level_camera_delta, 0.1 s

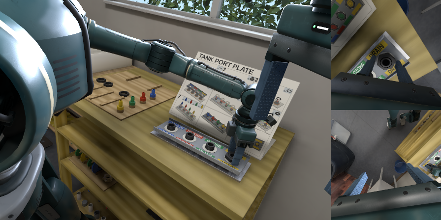R 148 116 193, 0 100 0, -21 0 98, 110. L 281 435 580, 0 100 0, -7 0 -100, 55. Base. Camera 1341, 6 46 88, 99 -13 0

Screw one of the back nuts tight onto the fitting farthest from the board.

L500500500500482500500 B500500500
